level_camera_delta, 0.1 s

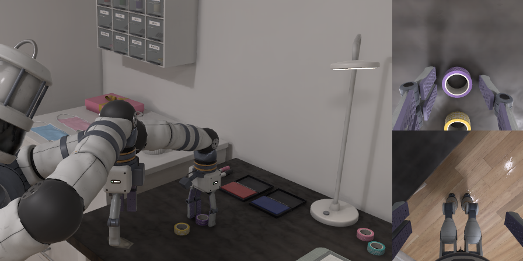R -133 553 918, 0 100 0, -3 0 -100, 120. L 44 750 1317, 0 100 0, 68 0 -73, 60. Camera 771, 1 35 94, 100 -3 0

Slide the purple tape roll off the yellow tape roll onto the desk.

R500500500 L499486499500500500511
